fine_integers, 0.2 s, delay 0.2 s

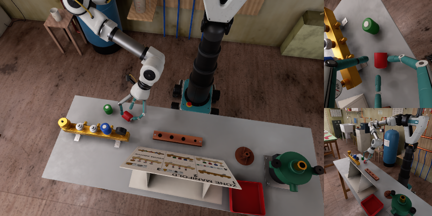R 443 -352 59, 28 -39 -88, -41 78 -47, 55, tips 0 -34 199, 29 17 199, -29 17 199. Base. Camera 825 -108 947, -44 -9 -89, -18 98 -2
44328,-35157,5862,-7196,27909,-6788,5510,0,-3389,19923,2938,1707,19932,-2926,1728,19938,0,0,0

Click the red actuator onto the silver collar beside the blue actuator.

44748,-35831,2761,-7325,27876,-6749,5029,0,-3089,19923,2638,1557,19931,-2626,1478,19938,-4,-9,0
